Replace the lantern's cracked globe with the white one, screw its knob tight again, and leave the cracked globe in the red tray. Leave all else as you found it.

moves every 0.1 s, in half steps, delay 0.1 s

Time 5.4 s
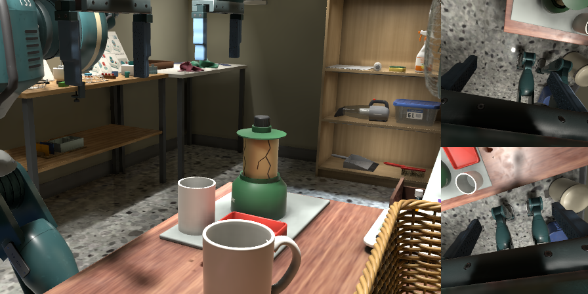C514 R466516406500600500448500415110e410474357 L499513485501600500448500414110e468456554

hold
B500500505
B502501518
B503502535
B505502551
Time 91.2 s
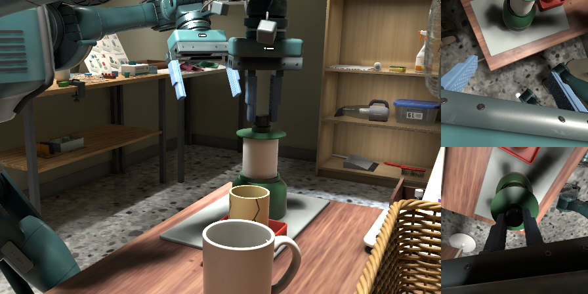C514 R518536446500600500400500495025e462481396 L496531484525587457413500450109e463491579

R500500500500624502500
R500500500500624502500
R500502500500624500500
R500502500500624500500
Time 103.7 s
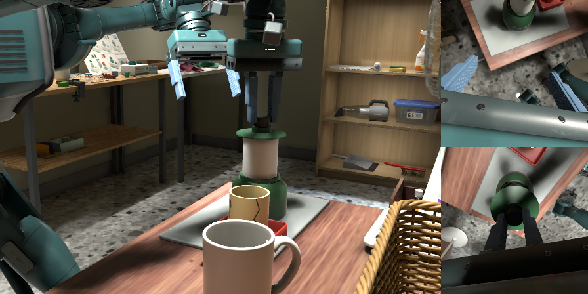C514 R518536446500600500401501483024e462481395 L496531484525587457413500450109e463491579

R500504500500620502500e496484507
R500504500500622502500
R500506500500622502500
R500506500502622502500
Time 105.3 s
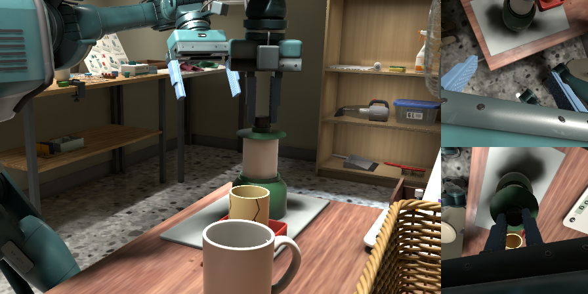C514 R518537446500600500600500503024e459470401 L496531484525587457413500450109e463491579

R500506500500542502500
R500506500500528500500
R500506500500516500500
R500506500500510500500
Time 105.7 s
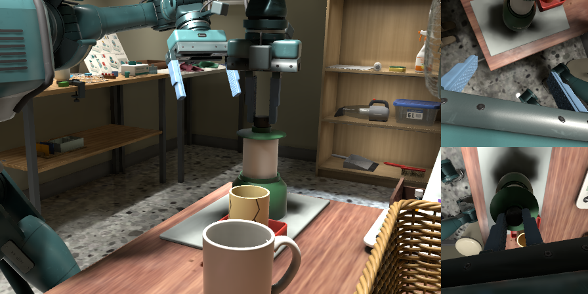C514 R518537446500600500596500473024e459469402 L496531484525587457413500450109e463491579

R500506500500508500500
R500506500500508502500
R500506500500508500500
R500506500500506500500
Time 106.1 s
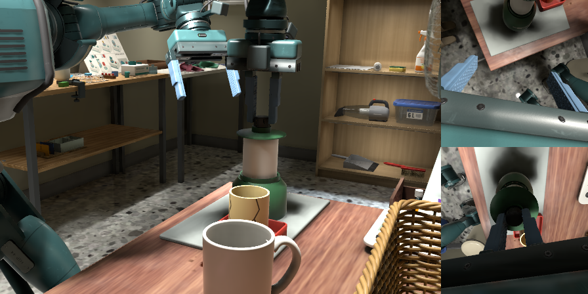C514 R518537446500600500594500467024e459468402 L496531484525587457413500450109e463491579

hold
hold
hold
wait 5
R500500500
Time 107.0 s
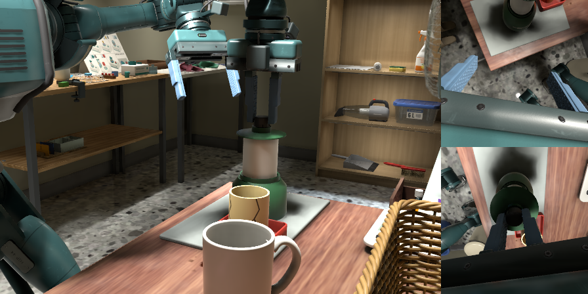C514 R518537446500600500593500464024e459468402 L496531484525587457413500450109e463491579

hold
hold
hold
R500500500500500500520
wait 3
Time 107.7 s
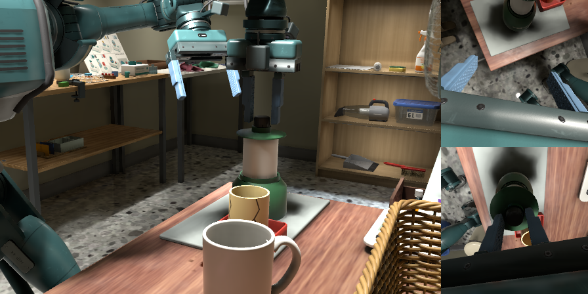C514 R518537445500600500593500464034e458468402 L496531484525587457413500450109e463491579

hold
hold
R500500500500500500503
R500494500
R500486502500500502508
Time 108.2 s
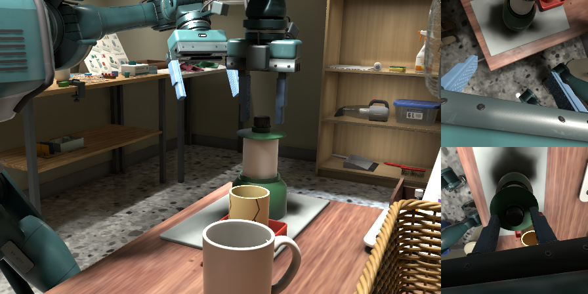C514 R518537445500600500593500464047e458468402 L496531484525587457413500450109e463491579

R498470502
R490460498500500500515
R477456493
R461460490500500500524
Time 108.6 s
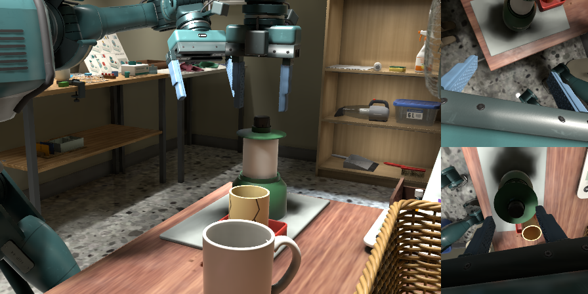C514 R517530445500600500593500464069e457466402 L496531484525587457413500450109e463491579

R444468484
R432474481500500500525
R430478481
R438482483500500500513
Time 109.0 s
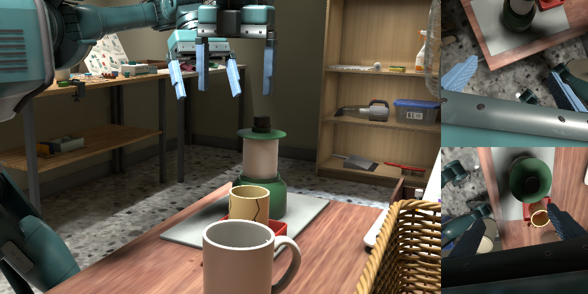C514 R505524442500600500593500464101e451457394 L496531484525587457413500450109e463491579

R457488489
R473492492
hold
hold
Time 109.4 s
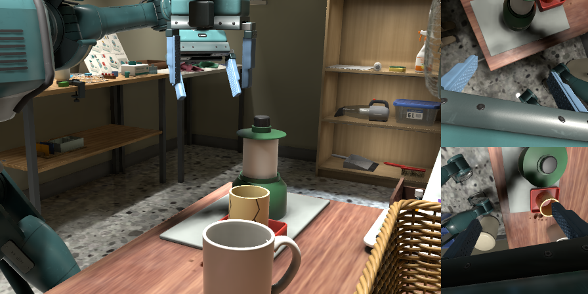C514 R497521440501600500593499464110e445452387 L496531484525587457413500450109e463491579

hold
hold
hold
hold
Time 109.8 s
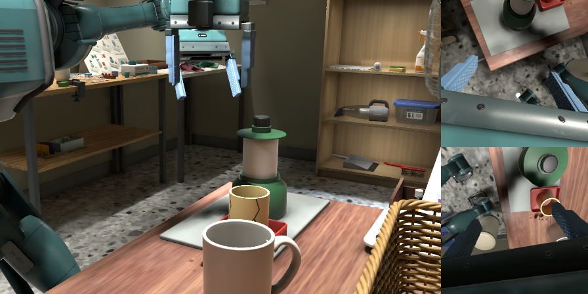C514 R496521440500600500593500464110e445452387 L496531484525587457413500450109e463491579

hold
hold
hold
hold
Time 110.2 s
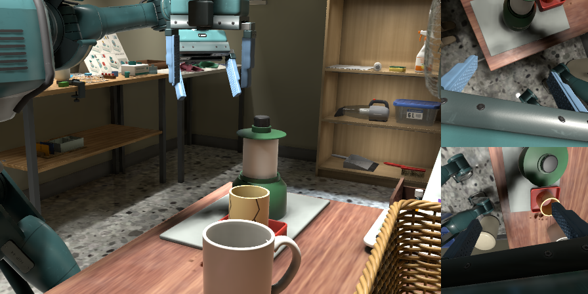C514 R496521440500600500593500464110e445452387 L496531484525587457413500450109e463491579

done
